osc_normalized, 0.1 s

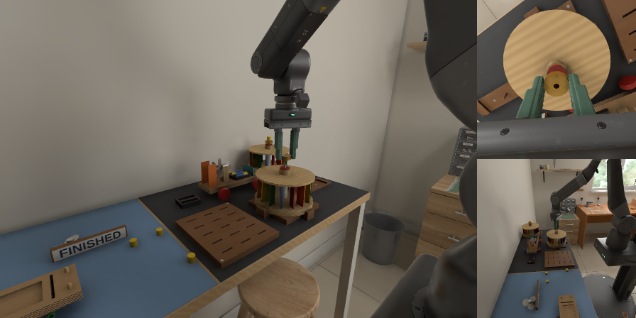R 491 -142 953, 0 -1 -100, 43 90 -1, 29. Base. Camera 93 339 1117, 75 -60 -28, -63 -78 0

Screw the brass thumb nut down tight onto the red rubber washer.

[-0.001, 0.000, -0.019, 0.000, 0.000, 0.000, 1.00, 0.000, 0.000, 0.000]
